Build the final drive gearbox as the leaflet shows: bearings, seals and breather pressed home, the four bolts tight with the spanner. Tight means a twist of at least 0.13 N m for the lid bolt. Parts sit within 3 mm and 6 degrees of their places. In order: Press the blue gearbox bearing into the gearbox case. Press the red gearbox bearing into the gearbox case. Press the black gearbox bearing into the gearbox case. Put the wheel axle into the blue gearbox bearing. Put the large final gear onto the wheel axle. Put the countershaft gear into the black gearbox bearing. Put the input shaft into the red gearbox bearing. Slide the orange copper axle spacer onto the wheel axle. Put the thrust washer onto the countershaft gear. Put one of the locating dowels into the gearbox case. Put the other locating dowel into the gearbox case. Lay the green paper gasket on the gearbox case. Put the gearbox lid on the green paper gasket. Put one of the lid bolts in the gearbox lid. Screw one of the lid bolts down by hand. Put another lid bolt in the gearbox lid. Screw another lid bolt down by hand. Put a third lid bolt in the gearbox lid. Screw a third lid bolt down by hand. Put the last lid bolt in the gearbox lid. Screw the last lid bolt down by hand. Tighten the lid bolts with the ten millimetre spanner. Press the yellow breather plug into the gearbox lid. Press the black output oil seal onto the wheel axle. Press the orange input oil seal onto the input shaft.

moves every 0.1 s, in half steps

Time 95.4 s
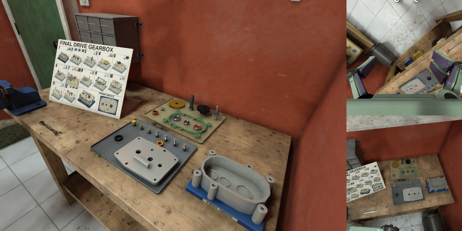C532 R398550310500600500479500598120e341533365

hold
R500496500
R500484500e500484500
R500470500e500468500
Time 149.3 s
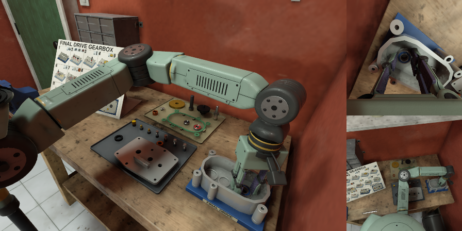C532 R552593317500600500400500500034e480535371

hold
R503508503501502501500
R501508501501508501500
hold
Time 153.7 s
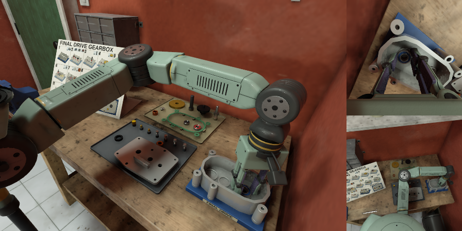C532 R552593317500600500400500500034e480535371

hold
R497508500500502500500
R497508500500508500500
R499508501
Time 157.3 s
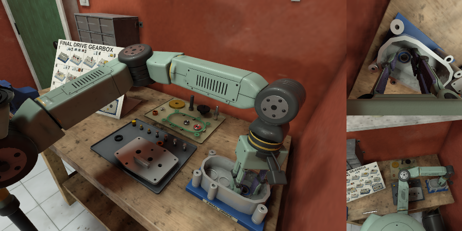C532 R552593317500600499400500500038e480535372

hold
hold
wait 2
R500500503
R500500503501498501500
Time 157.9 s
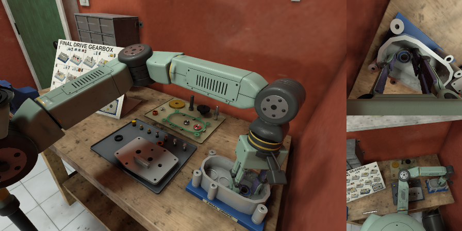C532 R552593317500600500400500500041e480535372

R500500503
hold
hold
R500496500
R500492500
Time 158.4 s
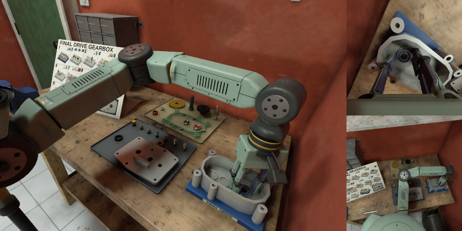C532 R552593317499600500400499500041e480535371

hold
R500498500
hold
hold
R500500500500500500484
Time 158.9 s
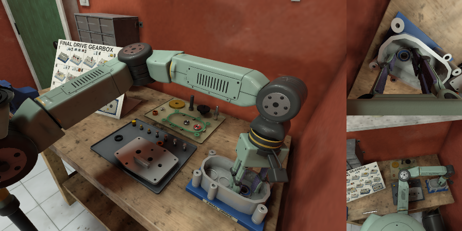C532 R552592317499600500400499500041e480534371

hold
hold
hold
R499502499500500500500
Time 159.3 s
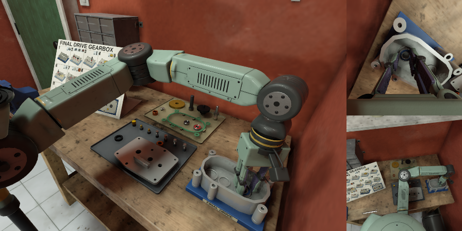C532 R553592318500600500400500499026e480534371

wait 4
R494508500
R494510500
R494514500
hold
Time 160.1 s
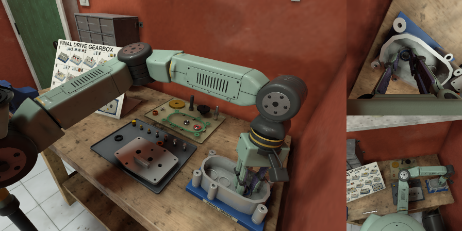C532 R553592317501600500400501499026e480534371

R500500500500500500500
hold
hold
hold
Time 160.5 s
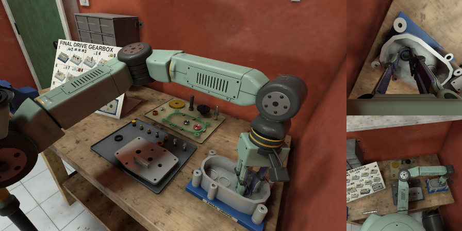C532 R553592318501600500400501499025e480534371

hold
hold
R500498500
R501492501
R501490501
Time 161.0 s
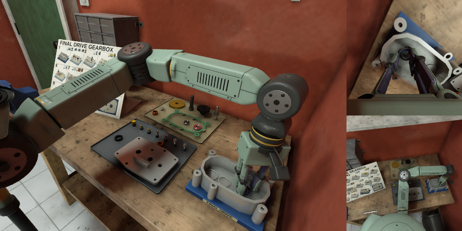C532 R553591318501600500400501499025e480534371

R500492500
R497496497
R494498494
R496500496
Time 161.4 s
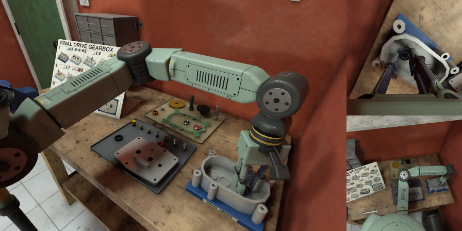C532 R552590317501600500400501499025e479533371

hold
hold
R500500500500500500495
hold
hold
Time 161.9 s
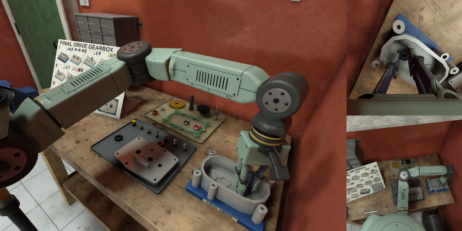C532 R552590317501600500400501499020e479533371

hold
R500500500500500500505
hold
hold
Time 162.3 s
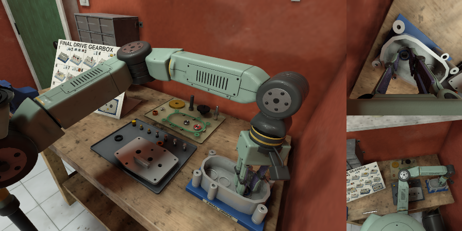C532 R552590317501600500400501499025e479533371

hold
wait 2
R500504500500500500495
R499508501
R499510501
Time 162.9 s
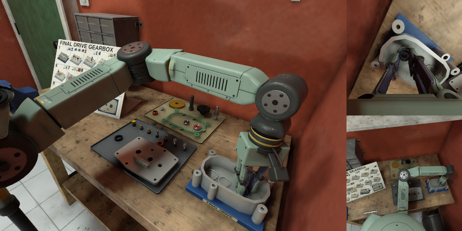C532 R552591317501600500400501499020e479534371

R500510500
R500508500
R500510500
R500510500
hold
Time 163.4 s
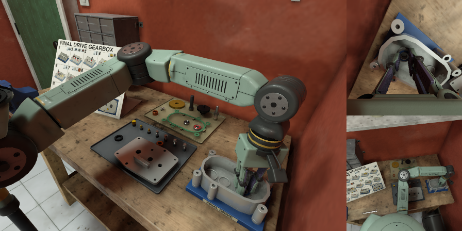C532 R552592317501600500400501499020e479534372

hold
hold
R500506500
R500502500
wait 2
R500478500
R500456500
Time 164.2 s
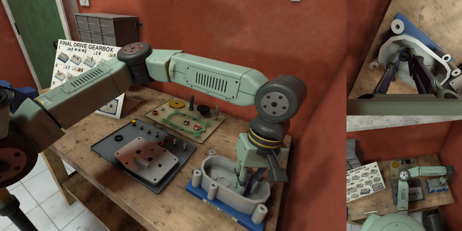C532 R552591317501600500400501499020e479533371

R500444500
R498448507500498500520
R492462532500494500500
R482478562500490500500
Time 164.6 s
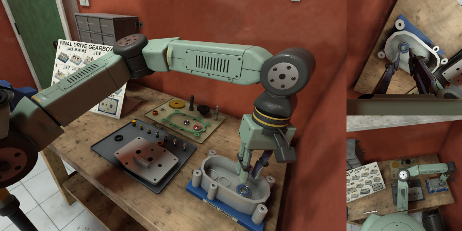C532 R551580320501600500400501497026e477529371

R474492589499484501500
R473502604499480501500
R471508611501478501500
R470512613501476501500
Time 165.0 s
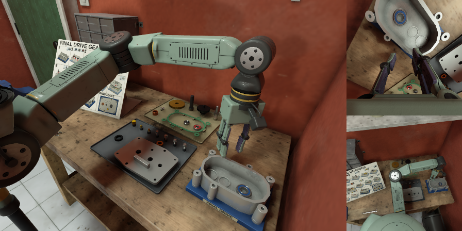C532 R545579342501600500401501483040e464529381

R468514611500472500500
R470516610500470500500
R468518611501470501500
R468518608501470501500
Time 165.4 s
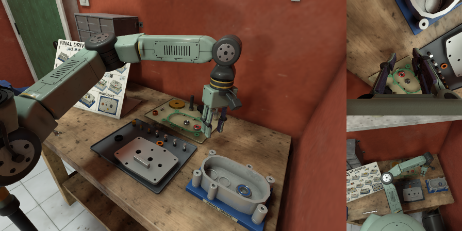C532 R538583366501600500407501462040e450531389

R468516611500470500500
R471516603500474500500
R476522587501478501500
R482528565501484501500
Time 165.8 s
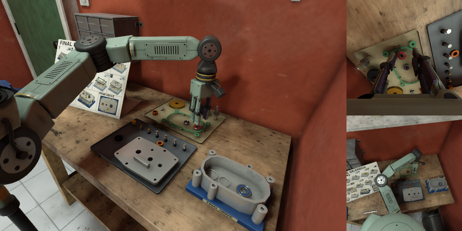C532 R531587388500600500417500444040e441534393

R489528538500490500500
R495528518
R500516506
hold
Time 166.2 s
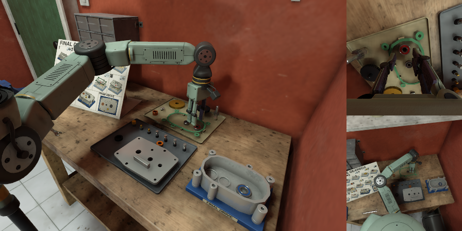C532 R530592394500600499420500440040e439537394

hold
hold
hold
R499514499501500501500
R497526497
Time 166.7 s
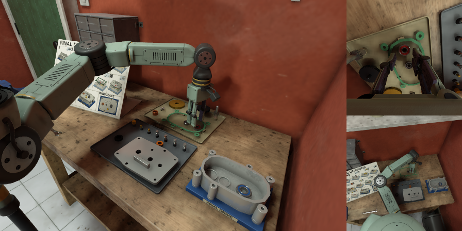C532 R529594394500600500420500441040e439537394

R499528499
R500522500
R500512500
hold
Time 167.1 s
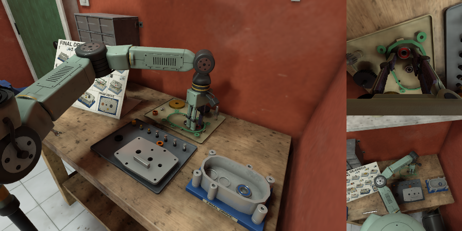C532 R529598393500600500420500441040e439539395

hold
hold
R500500500500500500481
hold
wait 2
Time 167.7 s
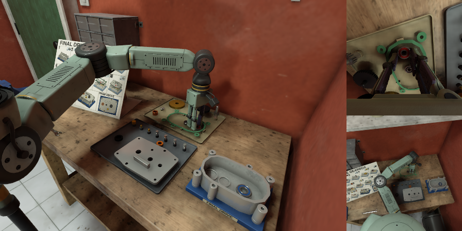C532 R529598393500600500420500441031e439539395

hold
hold
hold
hold
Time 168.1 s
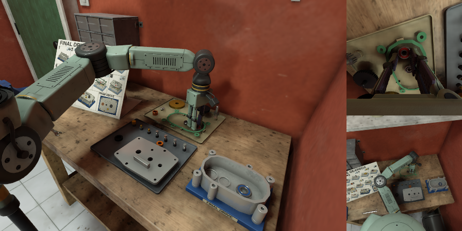C532 R529598393500600500420500441030e439539395

hold
hold
R500478500
R500458500500498500500
R500452492500488500500
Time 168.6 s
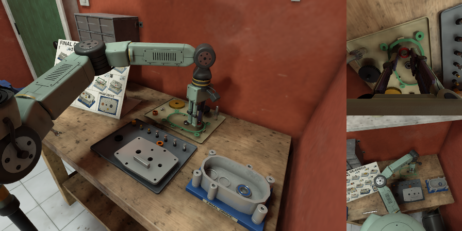C532 R529592393500600500421500439030e439537394

R502460482500472500500
R503468466500448500500
R504478455500428500500
R505486448500420500500
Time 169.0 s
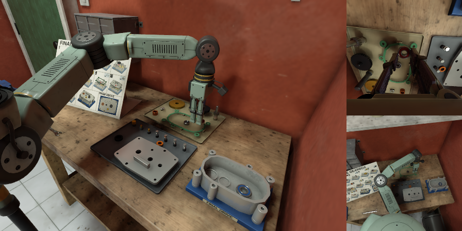C532 R530586385500600501453501412030e440531392

R505492445499418501500e511484492
R504492443499414501500e514496495
R504492443499412501500e513494493
R504490443500416500500e516502496
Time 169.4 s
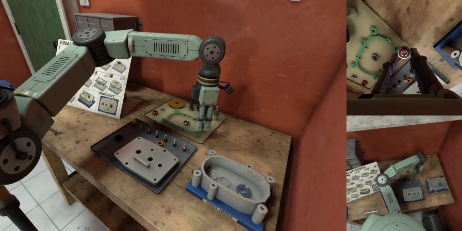C532 R531584373499600500517500401030e442528390

R504488441500416500500e514496495
R503488436499416501500e519498493
R501486435499416501500e520496492
R504484435500414500500e520492489
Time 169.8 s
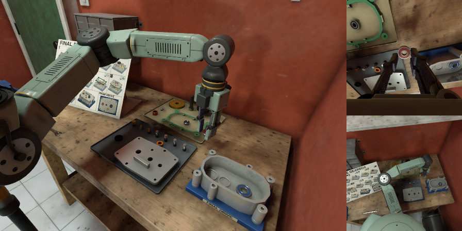C532 R532581359499600500572500431030e447528389

R504482435500414500500e523494489
R503484434500414500500e526496489
R504486438499416501500e530500488
R504486438499414501500e526490484
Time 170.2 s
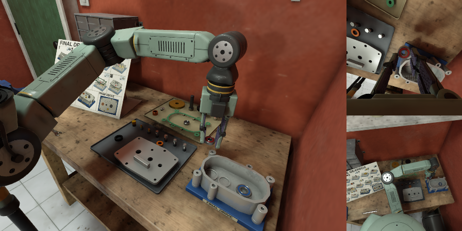C532 R533578345500600500599500490030e452526386

R505488442500416500500e527496485
R505490445500416500500e527494485
R505494448497420500500e522480479
R505502453500428500500e516474479
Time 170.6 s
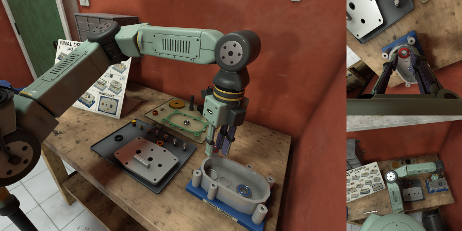C532 R534576332500600500587500550030e458523382

R504510463500442500500e513478482
R503518477500466500500e507488490
R502522490497484500500e501496496
R500516497e500502500
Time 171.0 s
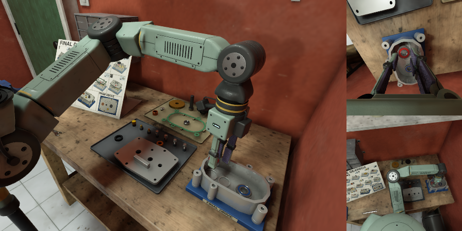C532 R535580328500600499573501568030e460520379

R500504500500498500500e499502501
hold
hold
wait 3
R500514500
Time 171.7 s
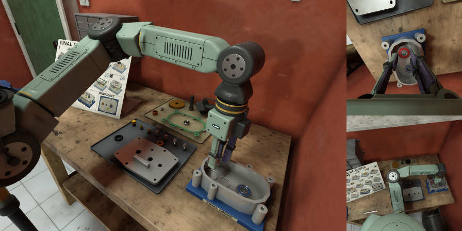C532 R535580328500600500573500568030e460520379

R500530500501500499500e500496497
R500540500e501494496
R500538500e500496497
R500532500e501498499
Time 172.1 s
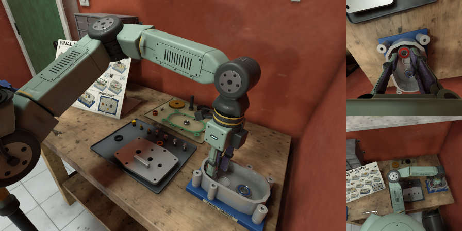C532 R535588328500600500573500568030e460520379

R500522500e501498499
R500512500e501498499
hold
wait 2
R500500500
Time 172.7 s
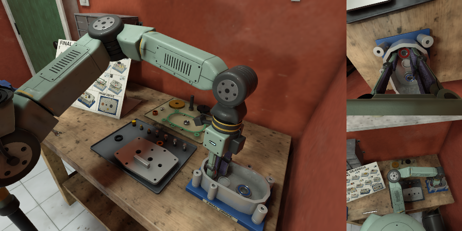C532 R535591328500600500573499568030e460520379

R500502500
R500506500
R500510500
R500510500e501496496
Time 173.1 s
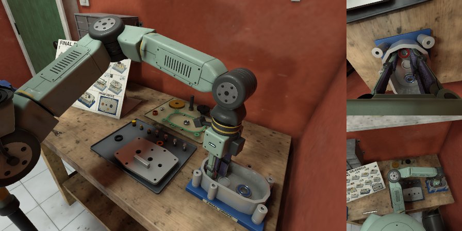C532 R535593328500600500573499568030e461520379

R500508500
R500508500
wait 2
R500504500
R500502500500500500515
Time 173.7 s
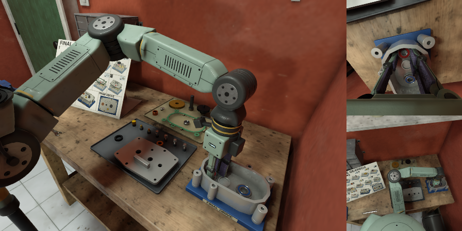C532 R535593328500600500573499568030e461519378

R500502500500500500504
hold
hold
hold
hold
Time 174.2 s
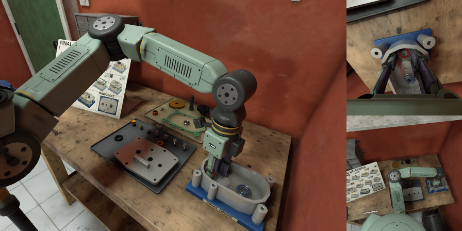C532 R535593328500600500573499568034e461519379

R500478500e499502501
R500456500e497502503
R500444500e497500503
R500442503500500500503e499504504
